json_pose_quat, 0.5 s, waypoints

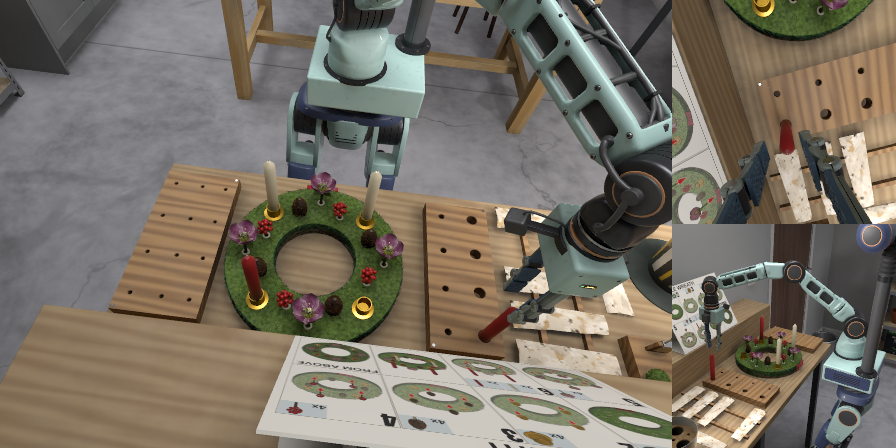R 585 297 177, -1 -1 -100, -100 -1 1, 40. Base. Camera 853 7 716, -56 0 -83, -11 99 7
{"arm": {"position": [0.585, 0.297, 0.177], "rotation": [0.005, 0.710, -0.705, 0.001], "gripper": 0.040}, "base": [0.000, 0.000, 0.000]}

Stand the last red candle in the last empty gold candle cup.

{"arm": {"position": [0.586, 0.314, 0.172], "rotation": [0.002, 0.710, -0.704, 0.000]}}
